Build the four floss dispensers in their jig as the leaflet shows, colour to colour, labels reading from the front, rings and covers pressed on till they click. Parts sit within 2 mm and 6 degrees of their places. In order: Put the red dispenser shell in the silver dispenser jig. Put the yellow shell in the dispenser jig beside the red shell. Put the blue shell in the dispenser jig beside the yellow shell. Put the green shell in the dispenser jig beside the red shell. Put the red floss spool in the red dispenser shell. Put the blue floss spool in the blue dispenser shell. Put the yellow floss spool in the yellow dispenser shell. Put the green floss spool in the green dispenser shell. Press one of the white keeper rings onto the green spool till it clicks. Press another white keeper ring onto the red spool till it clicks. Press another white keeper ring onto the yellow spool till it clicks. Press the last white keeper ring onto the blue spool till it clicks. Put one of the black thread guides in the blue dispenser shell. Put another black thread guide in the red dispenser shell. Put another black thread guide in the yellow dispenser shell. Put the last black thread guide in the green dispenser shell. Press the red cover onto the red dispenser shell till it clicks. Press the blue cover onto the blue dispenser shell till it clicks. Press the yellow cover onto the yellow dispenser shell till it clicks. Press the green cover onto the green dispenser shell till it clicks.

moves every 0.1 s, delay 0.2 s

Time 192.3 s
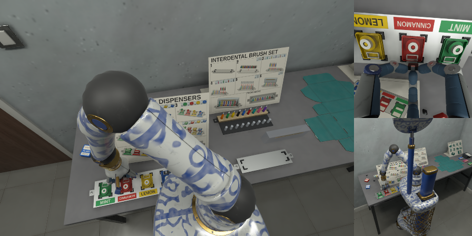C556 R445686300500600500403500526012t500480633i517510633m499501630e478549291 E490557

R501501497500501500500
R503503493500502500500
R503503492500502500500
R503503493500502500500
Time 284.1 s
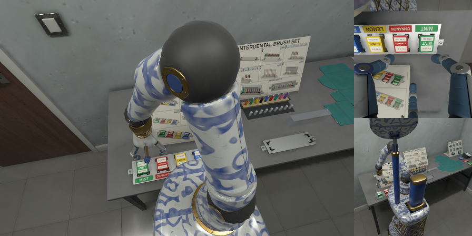C556 R473662319500600500405500532089t500448647i545526647m455526647e508531291 E490557

done
